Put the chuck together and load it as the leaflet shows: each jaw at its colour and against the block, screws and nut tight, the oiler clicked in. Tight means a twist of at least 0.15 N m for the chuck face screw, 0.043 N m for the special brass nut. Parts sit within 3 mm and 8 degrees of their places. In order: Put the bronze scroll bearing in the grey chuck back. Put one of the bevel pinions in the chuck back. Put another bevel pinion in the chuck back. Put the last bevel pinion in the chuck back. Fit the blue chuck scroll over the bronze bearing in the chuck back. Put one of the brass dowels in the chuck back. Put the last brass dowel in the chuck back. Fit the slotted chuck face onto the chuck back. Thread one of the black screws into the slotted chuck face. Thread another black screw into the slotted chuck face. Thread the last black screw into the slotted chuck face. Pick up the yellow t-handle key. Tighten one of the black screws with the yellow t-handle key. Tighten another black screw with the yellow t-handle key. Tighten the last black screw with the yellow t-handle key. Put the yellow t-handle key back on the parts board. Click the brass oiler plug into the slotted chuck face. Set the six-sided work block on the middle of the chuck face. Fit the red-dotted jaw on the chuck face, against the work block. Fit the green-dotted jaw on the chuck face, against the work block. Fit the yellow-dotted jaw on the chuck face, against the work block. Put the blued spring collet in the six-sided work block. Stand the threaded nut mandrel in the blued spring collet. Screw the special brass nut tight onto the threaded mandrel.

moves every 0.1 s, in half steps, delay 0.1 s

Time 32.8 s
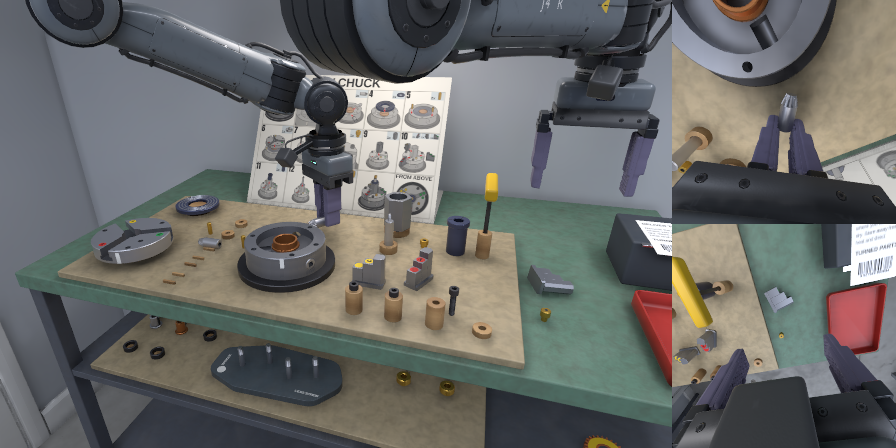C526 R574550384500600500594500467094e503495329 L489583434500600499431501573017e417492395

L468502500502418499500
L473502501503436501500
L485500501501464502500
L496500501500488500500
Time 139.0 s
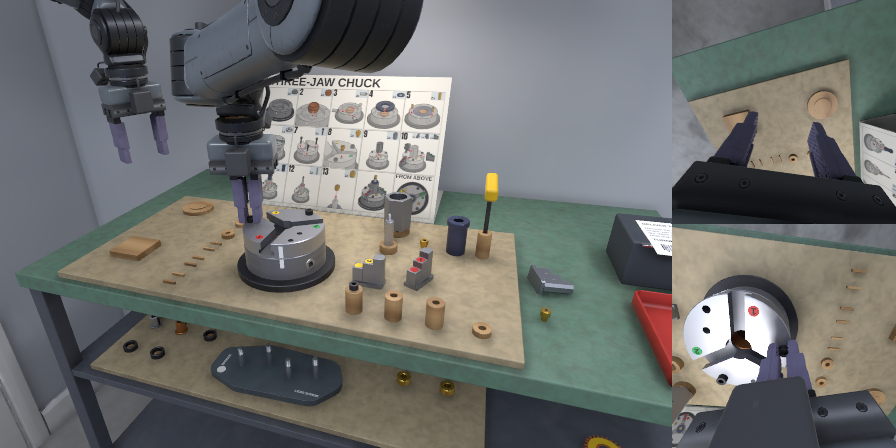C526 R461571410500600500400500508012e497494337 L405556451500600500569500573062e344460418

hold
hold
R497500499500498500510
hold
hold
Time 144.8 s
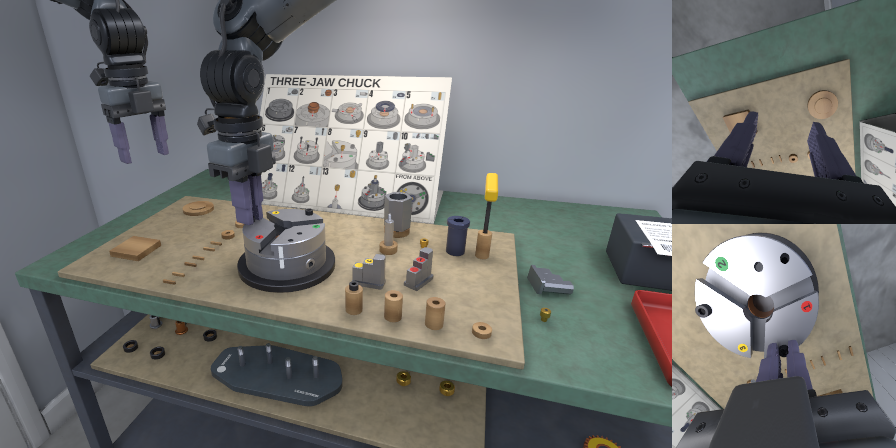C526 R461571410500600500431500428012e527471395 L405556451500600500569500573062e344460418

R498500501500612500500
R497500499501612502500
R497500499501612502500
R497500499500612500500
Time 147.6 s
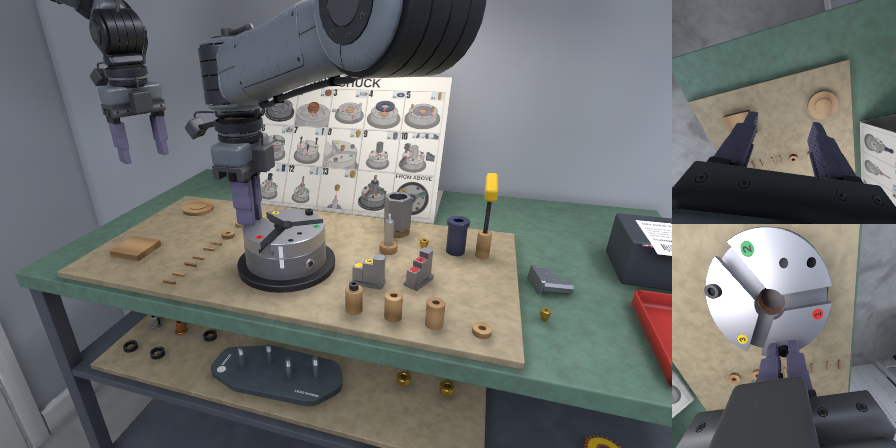C526 R460571410500600500460500408012e507496337 L404556451500600500569500573062e344460418

R500502500500612500500e457492498
R500502500502610499500e463492498
R499502498500600500500e474494499
R499502498500582500500e490498501
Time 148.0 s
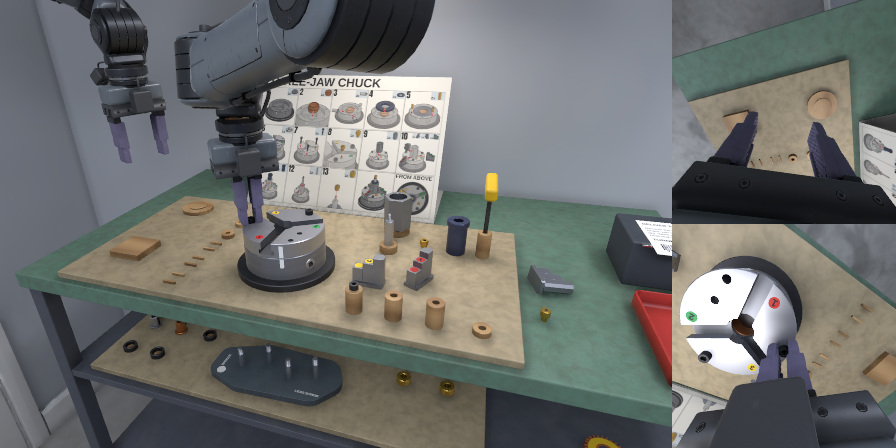C526 R461571410500600500402500480012e497494337 L405556451500600500569500573062e344460418

R499500498500554500500e498500501
R497500499500522500500
R497500499500504500500
hold
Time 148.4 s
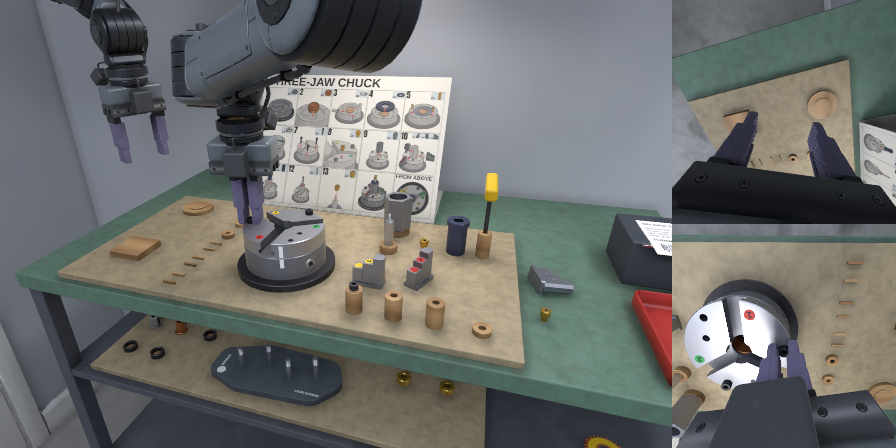C526 R461571410500600500401500513012e497494337 L405556451500600500569500573062e344460418

hold
R497500499500500500510
R497500499500500500509
R497500499500498500500
hold
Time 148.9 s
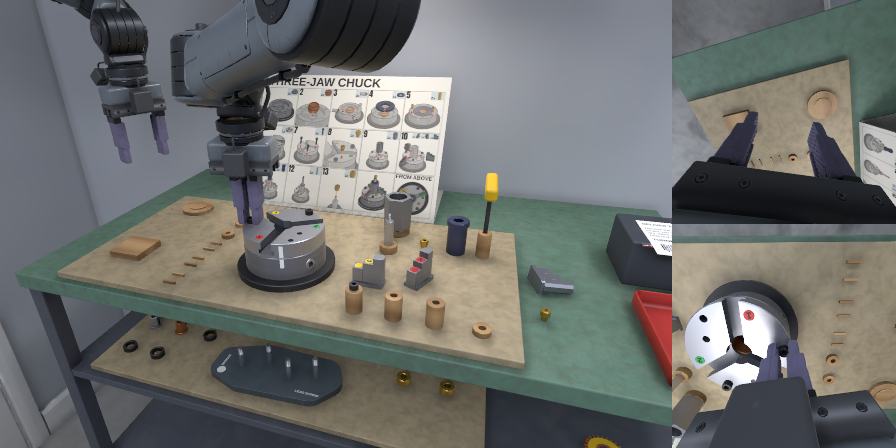C526 R461571410500600500401500513012e497494337 L405556451500600500569500573062e344460418

hold
hold
hold
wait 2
R500480500500498500500
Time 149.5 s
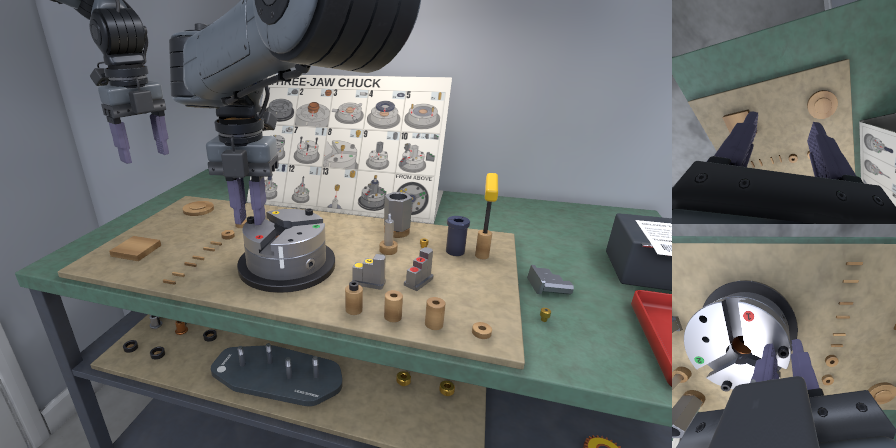C526 R461571410500600500401500513021e497494337 L405556451500600500569500573062e344460418

R505462496500492500509e520504508
R519470487500468500500e527504497
R529486475500442500500e538506480
R541500465500424500500e553508464
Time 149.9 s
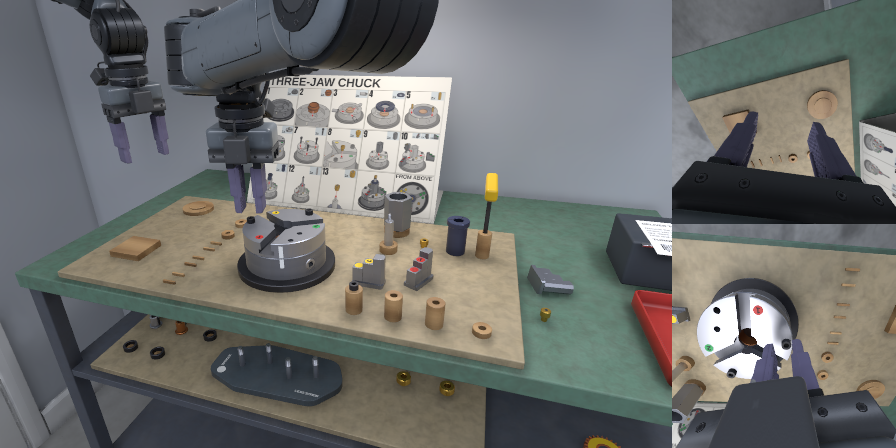C526 R463566408500600500400500495021e503495335 L404556451500600500569500573062e344460418

R547506460500412500500e562506453
R549508458500408500500
R549508458500408500500
R547508460500408500500
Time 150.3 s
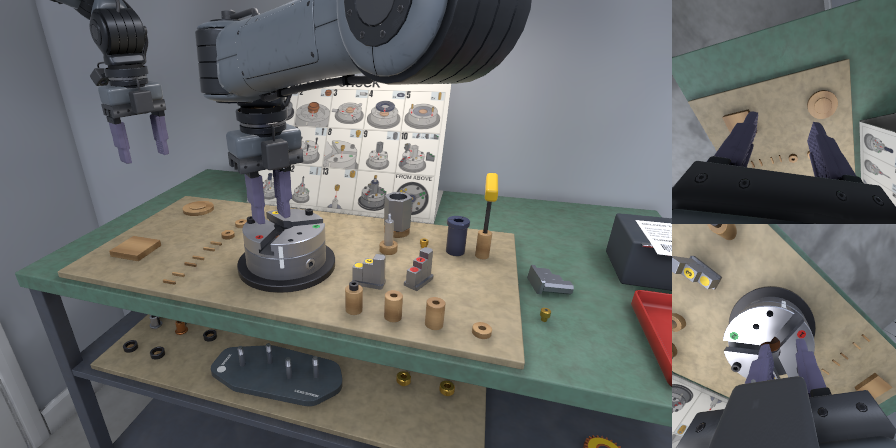C526 R473567399500600500425500434030e516496324 L405556451500600500569500573062e344460418

R547508460500408500500
R547508458500410500500
R549508458500410500500
R549508459500408500500
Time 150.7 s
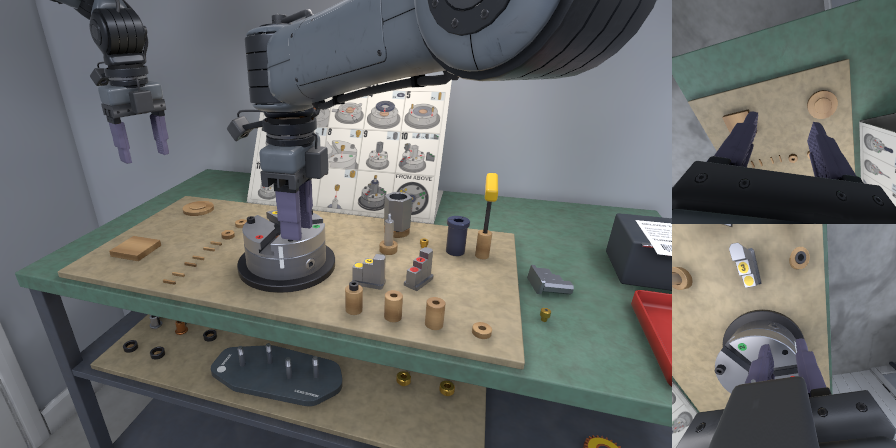C526 R482568391500600500477500403030e524494315 L405556451500600500569500573062e344460418

R547508460500408500500
R547508458500408500500
R547508458500410500500e532476459
R544506461498418501500e534478469
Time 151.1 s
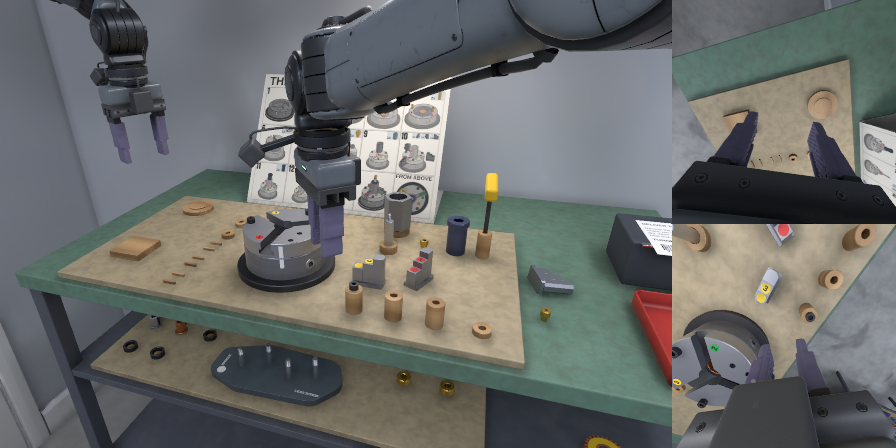C526 R493570382500600500546500411030e531489304 L405556451500600500569500573062e344460418

R538506470498430501500e531482479
R521504482500460500500
R504502494500488500500
hold
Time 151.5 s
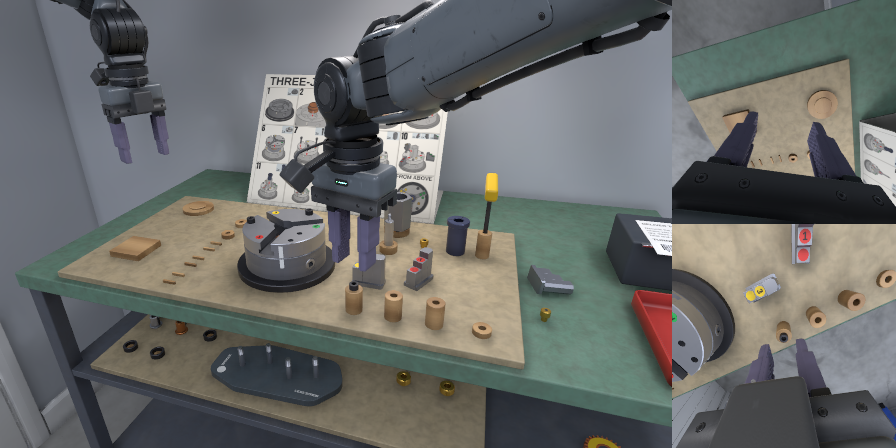C526 R501571375500600500583500445030e538485299 L405556451500600500569500573062e344460418

R500500500
R500502500
R498516501
R497530503
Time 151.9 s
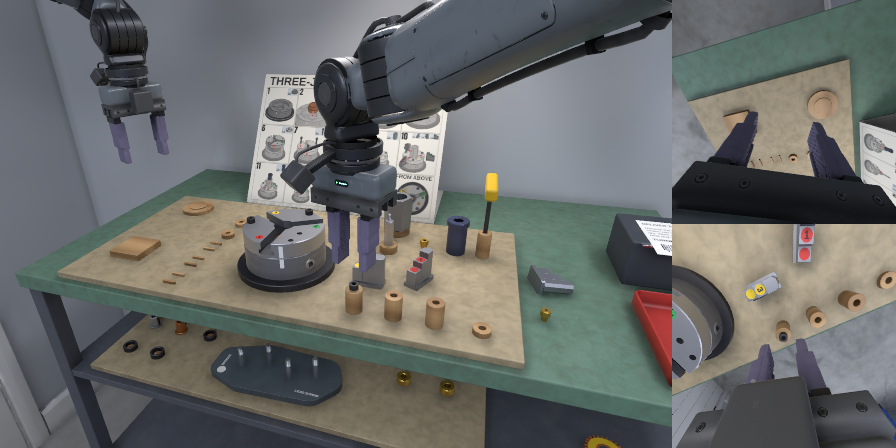C526 R501572375500600500583500445030e538485300 L405556451500600500569500573062e344460418

R499534503
R500532500
R499526498
R500520500
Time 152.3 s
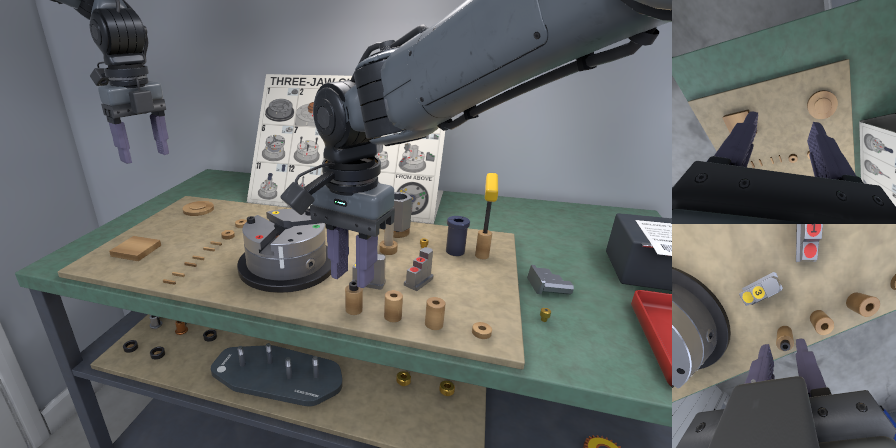C526 R501578375500600500583500445030e538486302 L405556451500600500569500573062e344460418

hold
R500504500
R500502500500500500470
R500500500
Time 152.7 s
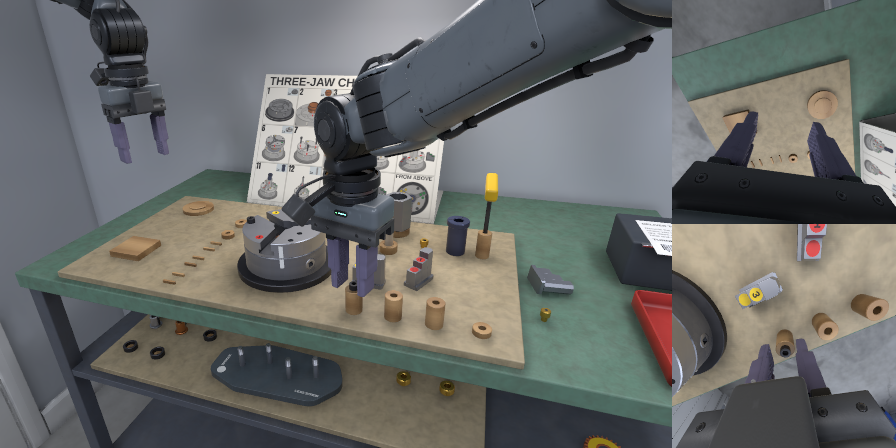C526 R501581375500600500583500445030e538487303 L405556451500600500569500573062e344460418

hold
hold
hold
hold
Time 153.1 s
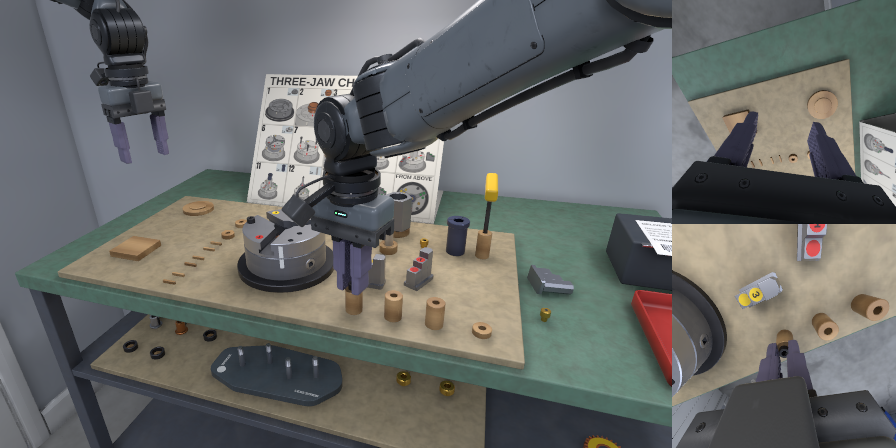C526 R501581375500600500583500445012e538487303 L405556451500600500569500573062e344460418

hold
hold
R500478500
R500456500
R499448498
